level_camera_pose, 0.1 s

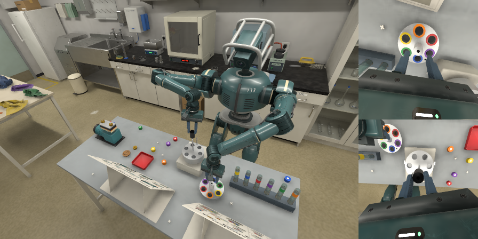R 19 659 712, -5 98 -17, -97 -1 25, 27. L 108 841 526, 1 100 -1, -87 1 50, 42. Base. Camera 943, -5 63 78, 100 8 0
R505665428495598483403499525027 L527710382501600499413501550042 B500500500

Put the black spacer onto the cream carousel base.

R505667428495598483403499525000
